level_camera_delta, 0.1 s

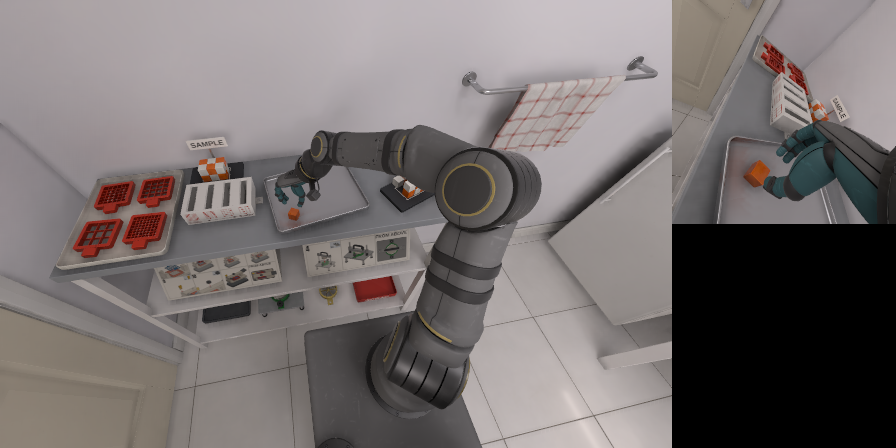R -115 528 460, 0 100 0, -94 0 34, 29, tips 12 19 104, 18 60 105, 3 61 106. Base. Camera 596, 0 81 59, 100 0 0

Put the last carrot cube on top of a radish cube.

R496501499500500500499t500500500i500499500m500500500 B500500500
